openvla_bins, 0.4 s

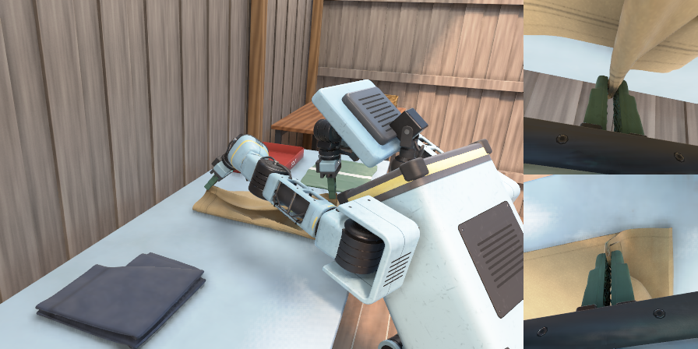R 227 64 1356, 11 95 29, -34 31 -89, 4. L -189 39 1527, -62 64 46, -35 30 -89, 8. Base. Camera 636, 4 -94 -34

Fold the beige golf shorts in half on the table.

128 128 128 128 128 128 0 128 127 128 127 128 128 14 128 128 128
